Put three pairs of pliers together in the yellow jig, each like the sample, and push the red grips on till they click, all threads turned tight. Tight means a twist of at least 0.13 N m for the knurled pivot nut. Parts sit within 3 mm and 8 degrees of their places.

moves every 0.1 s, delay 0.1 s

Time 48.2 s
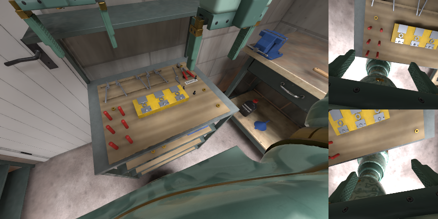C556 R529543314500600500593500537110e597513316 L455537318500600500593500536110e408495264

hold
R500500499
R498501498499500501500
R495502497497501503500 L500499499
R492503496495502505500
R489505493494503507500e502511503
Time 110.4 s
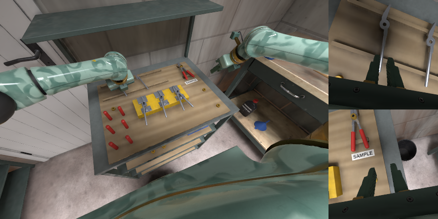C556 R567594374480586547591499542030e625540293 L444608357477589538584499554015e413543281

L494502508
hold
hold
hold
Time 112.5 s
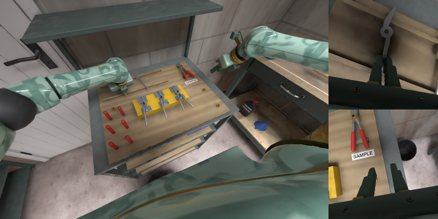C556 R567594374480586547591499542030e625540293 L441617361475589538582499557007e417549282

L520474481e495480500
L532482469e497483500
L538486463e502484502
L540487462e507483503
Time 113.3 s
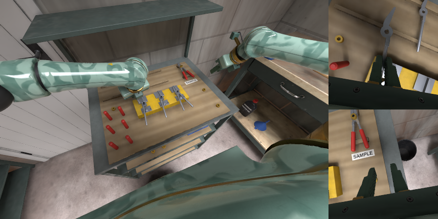C556 R567595374479586547591499542030e625540293 L466603338475589539582499557007e418535284

L537500465
L532503469
L523506478
L514508487
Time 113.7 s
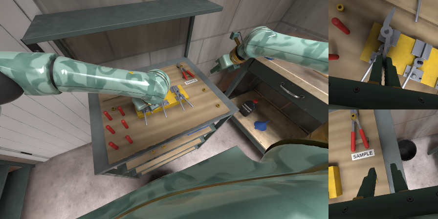C556 R566595374480586547591499542030e625540293 L481602324474589538582499557007e429530286

L506506494
hold
L500499499
hold
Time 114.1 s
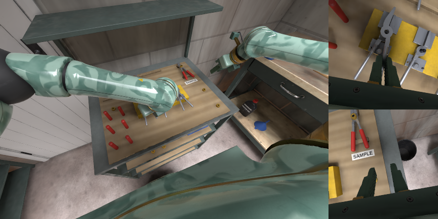C556 R567594374480586547591499542030e625540293 L485605320475589538582500557007e432531287

L500500499
L501503499
L501506499
L500507499
L500507499
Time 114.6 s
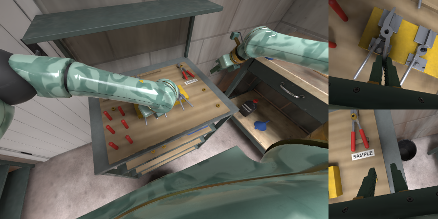C556 R567594374480586547591499542030e625540293 L485606320475589538582500557007e432532287

L500507499
L500508500
L500505500
hold
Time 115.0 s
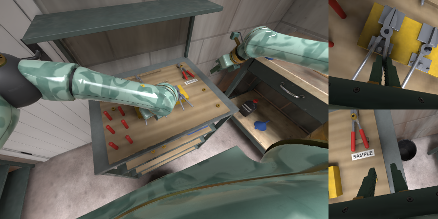C556 R567594374480586547591499542030e625540293 L485610320475589538582500557007e433535287

hold
L500499499500500500511
hold
hold
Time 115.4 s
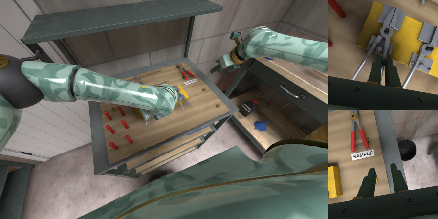C556 R567594374480586547591499542030e625540293 L485610320475589538582499557019e433535287

L500500500
R492501500500500500485 L499493500
R478503500499499500500 L497480499
R464505500499498500500e486502522 L487474497500504502512
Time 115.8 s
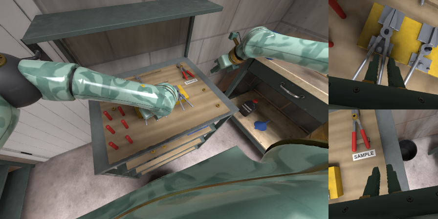C556 R564595374479586546591499542015e624540294 L484608320474589538582500557018e432534287

R454507499500497499500e479505528 L471481494498511505500
R448507500500497499500e475507531 L459488493497516506500
R446510499499497499500 L454492492497517507500
R447508500 L454494491497517508500
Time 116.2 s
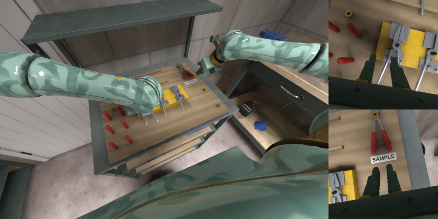C556 R545598374478587545589499546015e616542305 L472600318476588540591506541030e421528284

R448508499499498500500 L455493491497517508500e453499477
R448508499499497500500 L455493490497517507500e454503473
R447508499500497500500 L454493491497517507500e455503469
R448509500500497499500 L454494491497517508500e459503467
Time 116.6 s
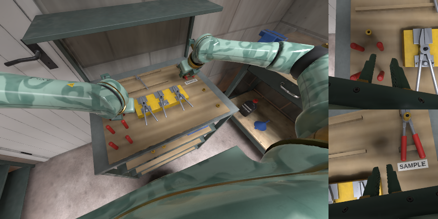C556 R522602374477587543587499549015e602546318 L453598314477587543597517517030e401528274

R448508500499497499500 L455494491497517508500
R448507500500497500500 L458494491497516507500
R447507499500497500500 L462494492498514506500
R448508500500497500500 L470495494498511505500
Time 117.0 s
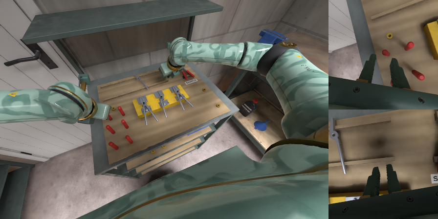C556 R500606374476588541585499552015e584549326 L434595311479587545596528492030e384529259

R448508500500497500500 L478496496498508504500
R452508500500498500500 L487498498499505503500
R458506500500498500500 L494499499
R466504500500498500500
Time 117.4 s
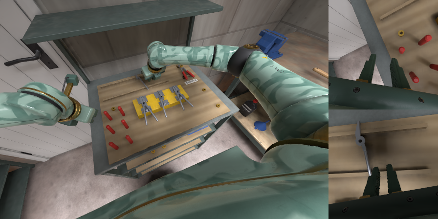C556 R479610374476589539583498555015e563552330 L426594309479586546593532481030e377530248

R475503500
R485502500500499501500
R494500500
hold
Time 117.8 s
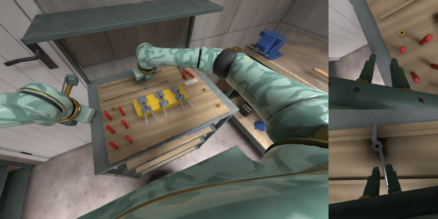C556 R469611374475589538582499557015e552554330 L426594309479586546593532482030e377530248

hold
R502507500
R502515500
R502517500e499505499
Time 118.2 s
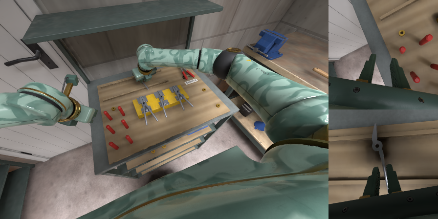C556 R469613374474589538582499557015e552555330 L426594309479586546593532482030e377530248

R501513499
R501506499
hold
hold
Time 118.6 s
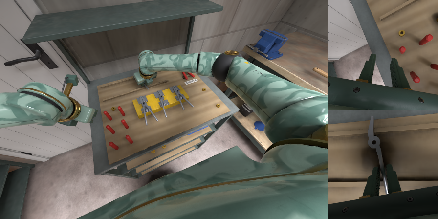C556 R470618374474589538582499557015e551557329 L426594309479586546593532482030e377530248

R500500500500500500485
hold
hold
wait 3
R502487497
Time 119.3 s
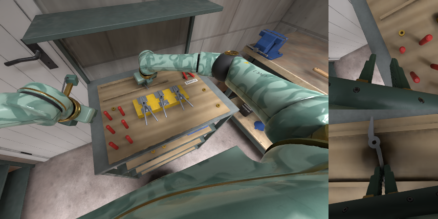C556 R470618374474589538582499557007e551557329 L426594309479586546593532482030e377530248

R506475492
R516473479
R527480466
R533483460
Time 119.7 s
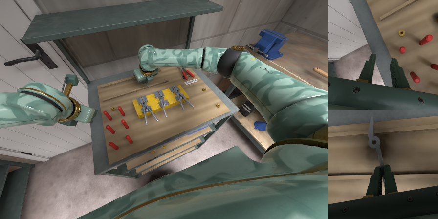C556 R473611370474589539582499557007e557553330 L426594309479586546593532482030e377530248

R534485459499500499500
R534489458
R534491458
R535494457
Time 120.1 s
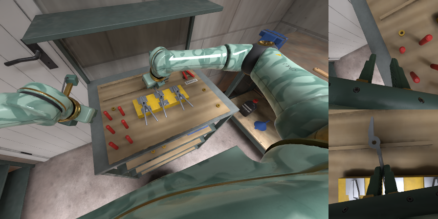C556 R486605353474588539582499557007e573549329 L426594309479586546593532482030e377530248

R535498458
R531502462
R526504467
R519507477
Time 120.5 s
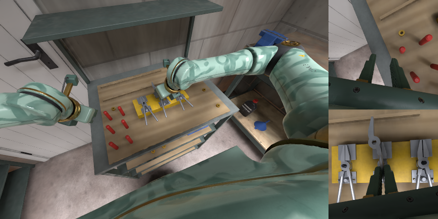C556 R500603337474588539582499557007e586548326 L426594309479586546593532482030e377530248

R512508486e508501496
R505505493
R502501497
hold
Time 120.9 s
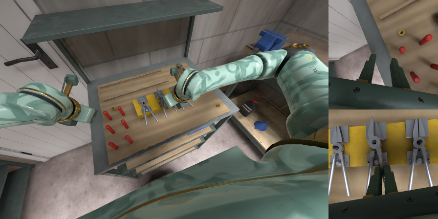C556 R506606330474589538582499557007e591549323 L426594309479586546593532482030e377530248

hold
R499503500501500501500
R499506499
R500507499
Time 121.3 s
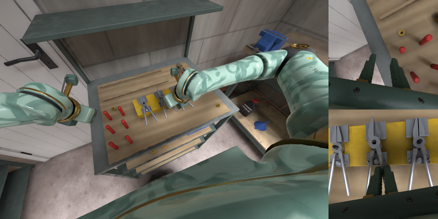C556 R506606330474588539582499557007e591549323 L426594309479586546593532482030e377530248

R500506500
R500507500
R500507500
R500505499
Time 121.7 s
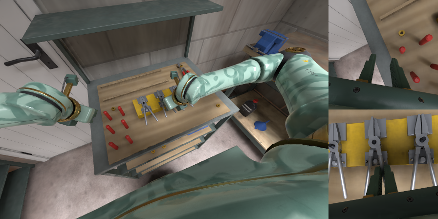C556 R506610330474588539582499557007e591551323 L426594309479586546593532482030e377530248

R500501499
hold
hold
R500500500500500500511
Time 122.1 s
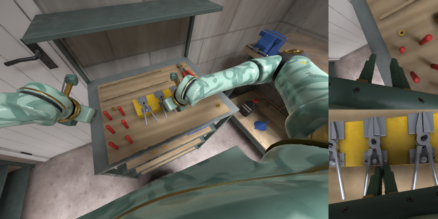C556 R506611330474588539582499557007e591552323 L426594309479586546593532482030e377530248

hold
R500498500
R501487499
R505477499500498500516
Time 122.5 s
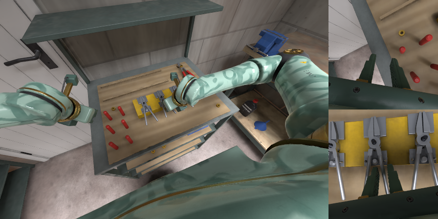C556 R506610330474588539582499557018e591552323 L426594309479586546593532482030e377530248

R517480501498493497500
R528490502497488494500
R535498503496485493500
R537501503496484493500
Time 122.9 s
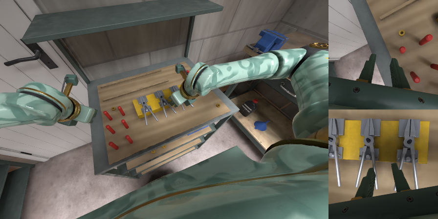C556 R514604330474591533575497567034e598547320 L426594309479586546593532482030e377530248

R537502503496485493500
R537502503496485492500
R537502504496484492500
R538502504496484492500
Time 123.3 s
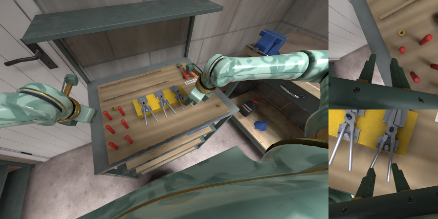C556 R530605332478595522557494582034e612544309 L426594309479586546593532482030e377530248

R538504503496484492500
R538507503496484492500
R538509504497484492500
R538509504497484492500
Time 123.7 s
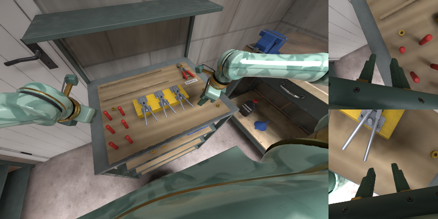C556 R546607333485598512535494593034e620542300 L426594309479586546593532482030e377530248

R538509504496484492500
R537509504496485492500
R534508504497486493500
R529506503498488494500
